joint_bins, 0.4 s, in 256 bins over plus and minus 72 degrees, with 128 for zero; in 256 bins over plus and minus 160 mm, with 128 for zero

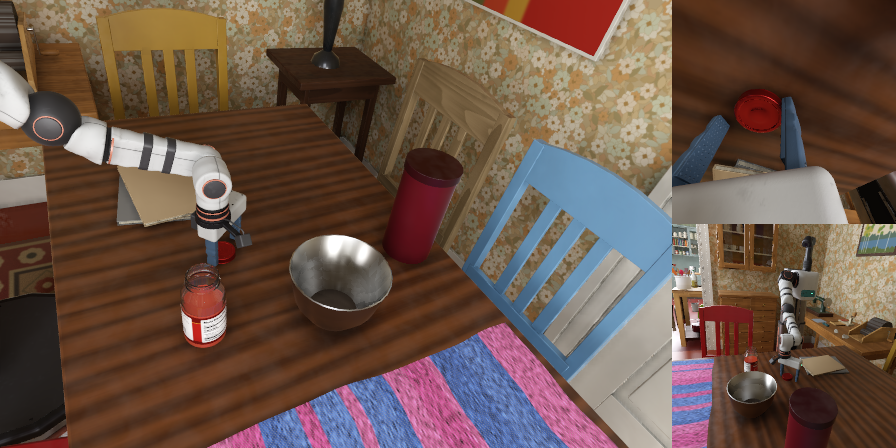R joints 42 9 32 7 -74 -140, 497 -301 16, 0 0 -100, -75 -67 0, 82. Torso joints 830. Camera 314 -978 719, 45 63 -63, 87 -47 15

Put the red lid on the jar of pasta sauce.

129 128 127 128 128 128 111 128
